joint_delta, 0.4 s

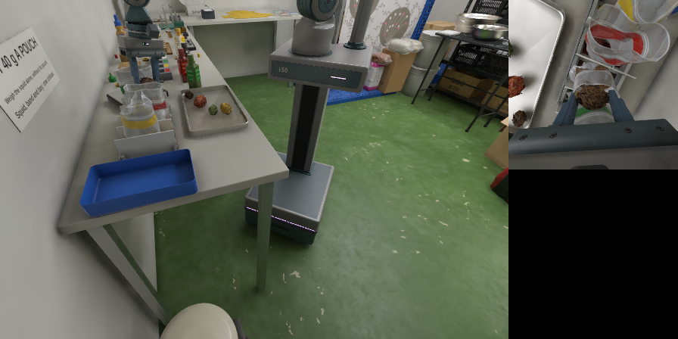R joints 46 43 3 91 6 37 60, 507 -400 967, 18 -4 -98, 93 -32 19, 49. Torso joints 602. Base. Camera 1029 191 1236, -69 -30 -66, -40 92 0

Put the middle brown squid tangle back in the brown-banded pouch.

R497508499491500500502515 B500500500
